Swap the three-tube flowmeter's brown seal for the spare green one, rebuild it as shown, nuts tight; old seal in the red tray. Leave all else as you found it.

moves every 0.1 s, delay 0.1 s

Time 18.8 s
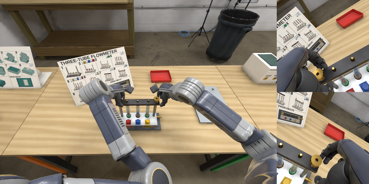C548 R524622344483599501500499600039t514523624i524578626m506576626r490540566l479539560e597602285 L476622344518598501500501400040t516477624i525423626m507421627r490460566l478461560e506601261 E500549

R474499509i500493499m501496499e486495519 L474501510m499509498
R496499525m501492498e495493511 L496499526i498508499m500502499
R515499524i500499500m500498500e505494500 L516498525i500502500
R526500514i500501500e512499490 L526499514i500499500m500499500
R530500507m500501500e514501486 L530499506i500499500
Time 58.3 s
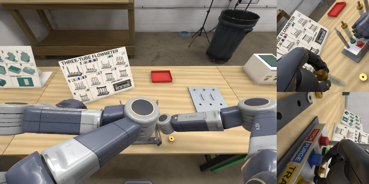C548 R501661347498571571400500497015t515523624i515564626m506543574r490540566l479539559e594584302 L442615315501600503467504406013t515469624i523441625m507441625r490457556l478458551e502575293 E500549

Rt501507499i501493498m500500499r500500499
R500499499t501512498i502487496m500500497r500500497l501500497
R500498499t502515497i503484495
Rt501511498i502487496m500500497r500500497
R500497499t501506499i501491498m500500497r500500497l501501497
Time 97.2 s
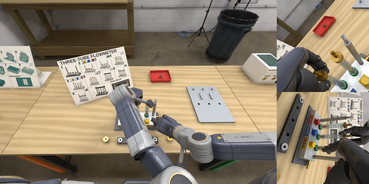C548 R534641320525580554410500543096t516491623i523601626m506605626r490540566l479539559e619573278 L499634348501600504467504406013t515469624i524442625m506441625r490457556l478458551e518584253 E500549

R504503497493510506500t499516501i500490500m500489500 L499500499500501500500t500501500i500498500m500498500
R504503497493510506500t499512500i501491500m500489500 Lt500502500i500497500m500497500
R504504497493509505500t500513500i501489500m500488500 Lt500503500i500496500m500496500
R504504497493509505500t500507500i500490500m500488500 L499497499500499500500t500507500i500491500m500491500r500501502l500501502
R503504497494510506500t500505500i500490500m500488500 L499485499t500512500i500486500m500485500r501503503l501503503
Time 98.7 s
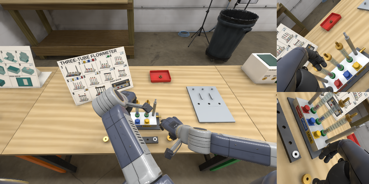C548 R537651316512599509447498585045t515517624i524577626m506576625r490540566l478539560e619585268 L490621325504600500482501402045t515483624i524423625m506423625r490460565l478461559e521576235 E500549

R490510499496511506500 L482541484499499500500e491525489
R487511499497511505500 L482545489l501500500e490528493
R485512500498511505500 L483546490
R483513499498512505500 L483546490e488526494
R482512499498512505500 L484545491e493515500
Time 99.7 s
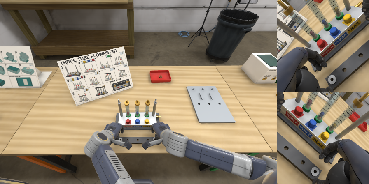C548 R524662316497600499482500598045t515517624i524577626m506576625r490540566l478539560e606609264 L475662315504600499483500401045t515483624i524423625m506423625r490460566l479461560e513595232 E500549

R500499499
R499500499 L500501499500499500500
R499506499 L500506499e504495505
R500512498 L501511498e505492508
R501513498500499500500 L501513498e503496505
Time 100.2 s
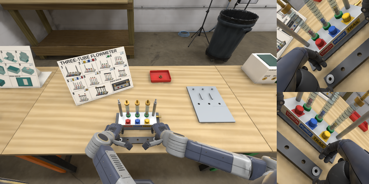C548 R524665315497600499481500598045t515517624i524577626m506576625r490540566l478539560e605609264 L476665315504600499484500401045t515483624i524423625m506423625r490460566l479461560e514593234 E500549

R500512498 L500512498
R500509499 L499509498
R499507499 L499506498
L499504499
L499501499500499500500
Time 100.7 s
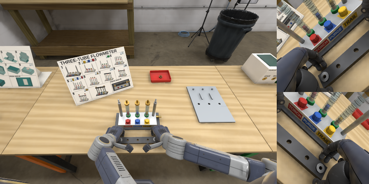C548 R524670315497600499480500598045t515517624i524577626m506576625r490540566l478539560e605609263 L476670314503600499484500401045t515483624i524423625m506423625r490460566l479461560e514595234 E500549

hold
hold
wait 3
R499499500
hold
hold
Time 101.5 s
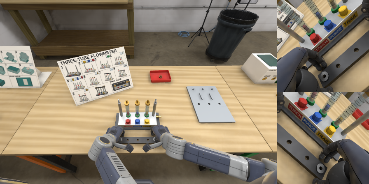C548 R524670315497600499480500598045t515517624i524577626m506576625r490540566l478539560e605609263 L476670314503600499485500401045t515483624i524423625m506423625r490460566l479461560e514594234 E500549

hold
R499500499501499500500t500505500i500495500m500495500 L499500500500501500500t500495500i500505500m500504500
hold
Ri500494500m500495500 L499500499501501500500t500495500i500505500m500504500
Rt500499500i500494500m500495500 Lt500496500i500504500m500504500
Ri500494500m500495500 L499499499t500501500i500504500m500504500
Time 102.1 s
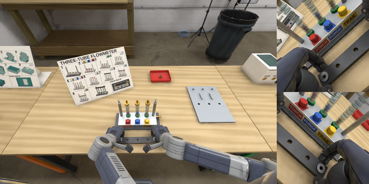C548 R524670315496600500480500598035t515521624i524571626m506570625r490540566l478539560e605609263 L476670314503600500483500401035t515479624i524429625m506428625r490460566l479461560e513595234 E500549

Ri500499500m500495500 Li499500500m500504500
Rm500495500 Li500499500m500504500
R499499499500501500500m500495500 L499500499500499500500i500499500m500504500
Rt500501500i500498500m501500500 L499499499m500504500
Rt500508499i499495499m500498499r500500499l501500499 Lt500499500m501500500
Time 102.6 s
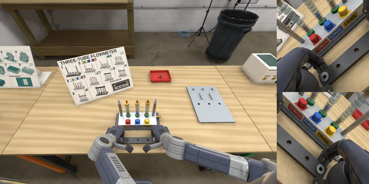C548 R524670315496600500480500598033t515518624i524569626m506565626r490540566l478539560e605610263 L476670314503600500484500401034t515481624i524429625m506434625r490460566l479461560e513595234 E500549

R499498499t501515497i499492498m500495497r500500497l501500497 Lt501492499i500504499m500502499r500500499l500500499
Rt501519496i499491497m499492496 L500498499t501485498i499507499m500505498r500500497l500500497
R499497499r500500497l501500497 L500497499t501482496i499508498m500508497
R499496499i499491498r500500497l501500497 L500496499r500500497l501500497
R499495499r500500497 L499496499t501483496i499509498m499510497r500500497l501499497
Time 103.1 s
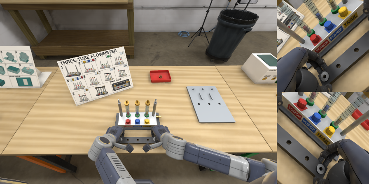C548 R524669315496600500481500598030t515521624i524567625m506564624r490540562l479539556e605609263 L476669314503600500484500401030t515477624i523431625m507434625r490460563l479461557e514594233 E500549

R499495499r500500497l500500498 L499496499
Rm500492498r500500497l500500498 Lr500500497l500500498
L499498500l500500498
R499499499r500501498l500501498 Lr500499497l500500498
L499499499
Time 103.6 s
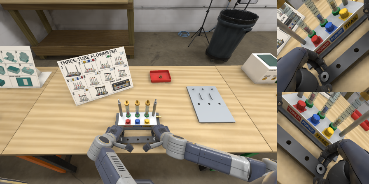C548 R524668315496600500481500598030t515521624i524567625m506564625r491540558l479539553e605609263 L476668315503600500484500401030t515477624i523431625m506434625r490460559l479460553e514594234 E500549

R499496499 L499497499l500499498
R499484499r499501499l500501499 L499484499r500499499
R499469500 L499469501
R499457503 L499458504
R499452506r500501499l500501500 L499452506r499499499l500499500e512474514
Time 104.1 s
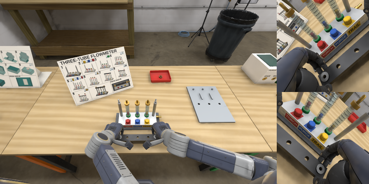C548 R524656316496600500481499598030t515521624i524567625m506564625r490541557l478541551e606608265 L476656316503600500484500401030t515477624i523431625m506434625r490458557l478459551e517588235 E500549

R499450508 L499450508
R499449509e495492524 L499449509
R498449508e494490529 L498449509
R498450509e492487531 L498450510e504483517
R499454515e492483532 L498454516e500492519
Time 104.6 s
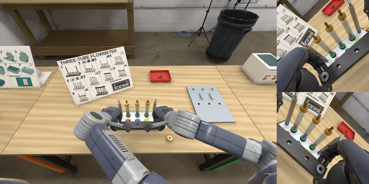C548 R524628321496600500481500598030t516521624i524567625m506564625r490542556l478542551e603603278 L476628321503600500484500401030t515477624i523431625m506434625r490458556l478458551e522574243 E500549

R498460522e492481530 L499461522
R498473531e493483524 L499474530
R499486537500501500500e494487518 L499486537
R499495538e494491513 L499495538500501499500
R499500536e494494510 L499500536
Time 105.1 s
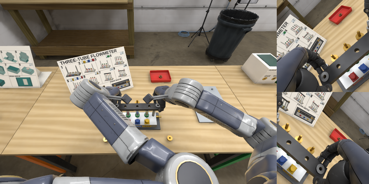C548 R524616338497600499481500598030t516521624i524567625m506564625r490542556l478542551e600595290 L475616338503600499484500401030t515477624i523431625m506434625r490458556l478458551e521570260 E500549

R499505530e495497507 L499505530
R499507522e496500504 L499507522
R499505511e498500502 L499505511
R499501503e499500500 Lt500483496
hold
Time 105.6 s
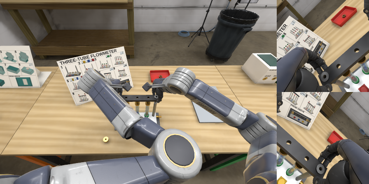C548 R524619349497600499481500598030t516521624i524567625m506564625r490542556l478542551e598594292 L475619348504600499484500401030t515477624i523431625m506434625r490458556l478458551e518571268 E500549

Rt499518497r500501499
hold
hold
R499500499 L499500500
R498501499500499500500 L499500500500500501500
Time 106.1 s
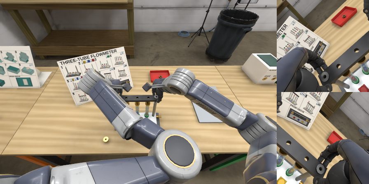C548 R524619349497600499481500598029t515521625i524567625m506564625r490543556l478542551e598594292 L475619348504600499484500401030t515477624i523431625m506434625r490458556l478458551e518571268 E500549

R498502499 L499501499
R499503499 L499503499
R499504499 L499504499
R499504498500500500500 L499504499
R499504498 L499504499
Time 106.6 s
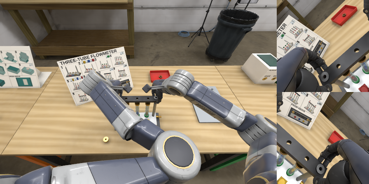C548 R523622349496600499481500598029t515521625i524567625m506564625r490543556l478542551e598596291 L475621349503600499484500401030t515477624i523431625m506434625r490458556l478458551e518572267 E500549

R499504498 L499504499
R499504499 L499504499
R499503500 L499504499
R499503500 L499504499t499483496
R499504499 L499504499
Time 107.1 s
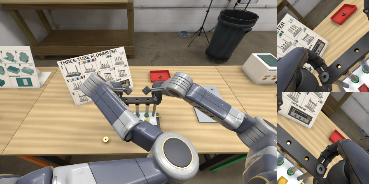C548 R523624349496600499481500598029t515521625i524567625m506564625r490543556l478542551e598597290 L475624349503600499484500401030t515478624i523432625m506434625r490458556l478458551e518574267 E500549

R499504499 L499504499
R499504499 L499506498
R499505499 L499508499499500500500
R499505499 L499509499
R499502499 L499503499
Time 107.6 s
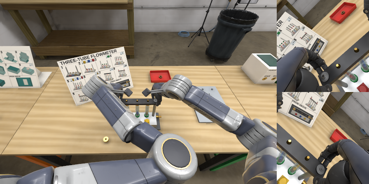C548 R523627349496600499481500598029t515521625i524567625m506564625r490543556l478542551e598599289 L475627349503600499484499401030t514478624i523432625m505435625r490458556l478458551e517576267 E500549

R499500499 L499500498
hold
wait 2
R499500499500499500500t500509498i500496499m500496498 Lt499491498i500504499m500504498
Rt500501500i500500501m500499500 L499500499500501500500t500499500i500500501m500501500
Rt500499500i500502500m500502500 L499499499t500501500i500498500m500499500
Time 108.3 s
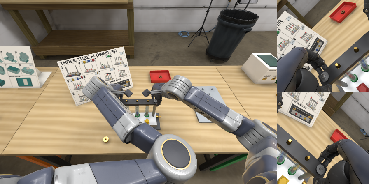C548 R523627350496600499480500598030t515520625i524567626m506564625r490543556l478542551e598599289 L475627349503600499484499401030t514478624i523432625m506435625r490458556l478458551e517576267 E500549

R501499499500500500500t500498500i500503500m500503500 L497499499500500500500t500502500i500497500m500497500
R511497499t500497500i500504499m500504500 L487497499t500503500i500496500m500496500
R522494498t500493500i500508500m500511500r500499502l500499501e515497487 L476495498t500507500i500493500m500490500r500501502l500501501
R528496493500498500500t500495500i500507500m500510500r500497503l500500503e521498479 L471496493500503500500t500505500i500495500r500501504l500500503
R529500486500494499500t500499500r500498506l500499504e522501471 L470500485500506500500t500501500l500501504
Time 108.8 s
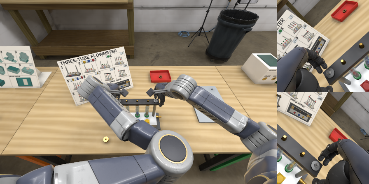C548 R530626349496600499480500598044t515515625i524575626m506573626r490542557l478541552e604598283 L469626348503600499483499401044t514484625i523425625m506426626r490458557l478459552e515577273 E500549

R522508474501488499500t500502500r500499504e520506463 L476508474501511500500m501498500r500501506
R514515465501484498500l501498505e518508457 L484515465501516501500l501502505e493516506
R510521460501483498500r500500502l501498503e515508454 L489521461501518501500r500501505l501502503e493520501
R508525461500483498500t500501500r500500502l501499503e512505453 L491526462501517501500r500500502l501501503e493523499
R507532465500487499500r500500502e507506456 L492532466500513501500r500500502e492523494
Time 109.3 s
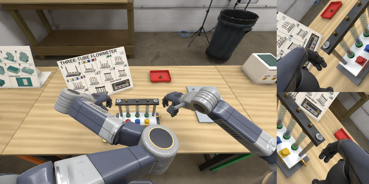C548 R540634333499600500456499590047t515515625i524577626m506577626r490540562l479539558e613602260 L459633332501600500459501409046t514484625i523423625m506423625r490460565l478461558e511586275 E500549

R505537471500491499500r500500502 L493537471500509500500e493523492
R503540477r500500502l500500501 L495540477500505500500l500500501e495519490
R502541482r500500502 L497541482e497514489
R501542484 L498542484e497513489
R501539485500499500500 L498539485e496513490
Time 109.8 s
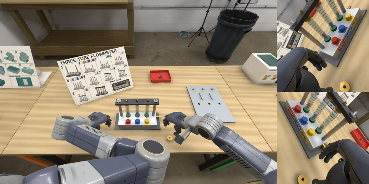C548 R543655320500600500446500584046t515516625i524577626m506577626r490540566l479539560e612606241 L457654319500600500448500414046t514484625i523423625m506423625r490460566l478461560e508596270 E500549

R501523490 L498524490e497508495
R500507496 L499508496
hold
hold
R500506500 L500506498
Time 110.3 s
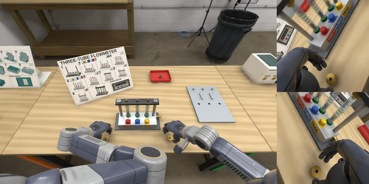C548 R543663317500600500445500584046t515516625i524577626m506577626r490540566l479539560e611606238 L456663316500600500448500414046t514484625i523423625m507423625r490460566l478461560e508597268 E500549

R500513501 L500513497
R500514500500501500500 L500514498
R500510499 L500512499
R500505499 L500507499
R499502499
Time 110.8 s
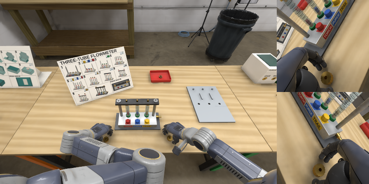C548 R544669317500600500446500584046t515516625i524577626m506577626r490540566l479539560e610607238 L457669316500600500448500414046t514484625i523423625m507423625r490460566l478461560e507599267 E500549

hold
hold
R499499500500499500500t500505500i500495500m500495500 L499499499500501500500t501495500i500504500m500505500
Rt500506500i500494500 Li500505500
Rt500506500i500494500m500495500 L499500500500501500500t500494500i501505500m500505500
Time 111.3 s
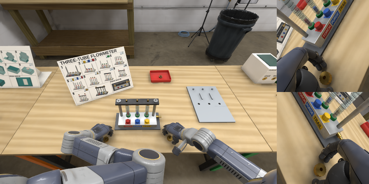C548 R544670318500600500445500584041t515518625i524575626m506575626r490540566l479539560e610607239 L457669316500600500448500415041t515482625i523426625m506426626r490460566l478461560e507600267 E500549

Rt500505500i500494500m500495500 Lt500495500i501505500m500505500
Rt500505500i500494500m500495500 Lt500495500i500505500m500505500
Rt499505500i500494500m500494500 Lt500495500i500505500m500506500
Rt499506500i500494500m500494500 Lt500495500i500505500m500506500
R499499499500501500500t500502500i500494500m500494500 L499499499500499500500t500494500i500505500m500506500
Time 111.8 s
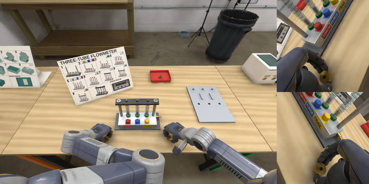C548 R544670318500600500445500584026t515525625i524566626m506566626r490540566l479539560e611607239 L457669316500600500447500415026t515475625i524433625m506434626r490460566l478461560e507600267 E500549

Rt500501499i500499499m500497499 Lt500498499i500501499m500501499
R499499499t501509498i499496499l500500499 L499499499t500492498i499503499m500503498r500500499l501500499
R499497499t501516496i499495498m500497498r500500497l500500497 L499498499t501486496i499505498m499505497r500500497l501500497
R499494499t502519495i499492498m500494498l501500497 L499494499t501484495i499507498m499507497
R499482499t501516495m500493497r500500497 L499482500t501485496r500500497l501500497
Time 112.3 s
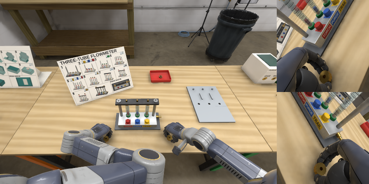C548 R544669317500600500446500584022t515527625i524565626m506565625r490540564l478539558e610607238 L457669316500600500448500415023t515473624i524435625m506435625r490460564l479461558e507599267 E500549

R499469501t502515496i498491497m500492497r500500497l501501498 L500470501500499499500i499508498r500500497l501499497e505489505
R497460506500502499500i498490497l501501498 L502461506500497499500e508483507
R494456511500505500500r500500497l500500498 L503456512500496500500r500500497l500500498e509480507
R492453515500506500500r500500497l500500498 L504454516500495500500l500500498e509478507
R492452517500506500500 L504453518500494500500r500499497l500500498e509476507
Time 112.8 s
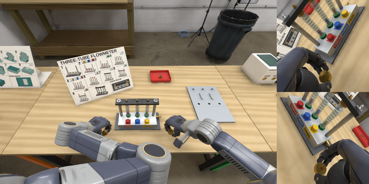C548 R542650321500600500450500587021t515528624i524564626m507564625r490540560l479540554e611607246 L458650320500600500452500412022t515472624i524435625m506435625r490460560l479460554e511590270 E500549

R491452517500506500500r500501497l500501498 L505452518500493500500e508475506
R492452517500507500500 L505452518500493500500e506474507
R491454519500507499500 L506454519500494500500r500499498l500499499e506475506
R488456520500506499500r499501499l500501499 L508457521500494500500e505475505
R483466524501504500500 L514466524500495500500
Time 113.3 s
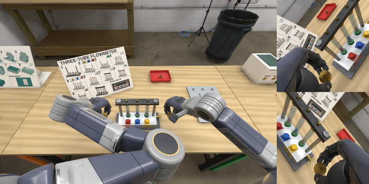C548 R538624331500600499461501592021t515528624i524564626m507564625r490541557l479541552e609601271 L461624330500600500463500407022t515472624i524435625m506435625r490459557l479460552e515576273 E500549

R478477527501503500500 L520477528500497500500
R474488528r500502499 L523488529r500499499l500499499
R474497527 L523497527
R479505521e485494520 L519504521e501499498
R485508514 L514508515e500501499
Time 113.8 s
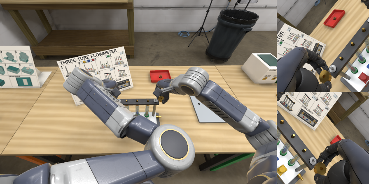C548 R526616346500600499464501593021t515528624i524564626m507564625r490543556l478542551e600595290 L473616345500600499467499406022t515472624i524435625m506435625r490458556l478458551e517572271 E500549

R492506507 L508506507501500499500e500501500
hold
hold
R499499498
hold
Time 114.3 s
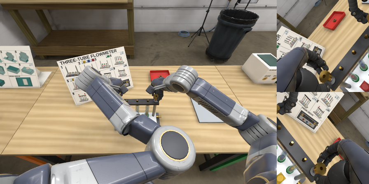C548 R523619349500600500464500593021t515528624i524564626m507564625r490543556l478542551e598595291 L476618349500600500467500406022t515472624i524435625m506435625r490457556l478458550e517573271 E500549

hold
R499499499 L498500499
hold
hold
L499500499
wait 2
R499501498501500502500 L499501497
R499502497501500503500 L499503496
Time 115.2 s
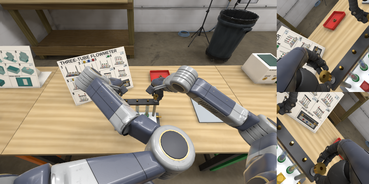C548 R523619349500600500464500593021t515528624i524564626m507564625r490543556l478542551e599596291 L476619349500600500467500406022t515472624i524435625m506435625r490457556l478458550e517573271 E500549

R500503497501500502500 L499504497
R500503498 L499503498
R499502499 L499502499
R498502499 L499502499t500486496i498508498m501507498
R498503499 L499503499
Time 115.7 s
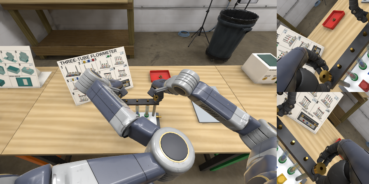C548 R523621349497600501464498593021t515528624i524564626m507564625r490543556l478542551e599598289 L475621348500600500467500406022t515472624i524435625m506435625r490457556l478458550e516574270 E500549

R499503499 L499503499
hold
hold
Rt501512497i499494498m500495498 Lt500489497i499506498m500505498
R499499499500499500500t500504499i500498499m500498499 L499500499500501500500t500496499i500502499m500502499
Rt500499500i500501500m500501500 Lt500501500i500499500m500499500
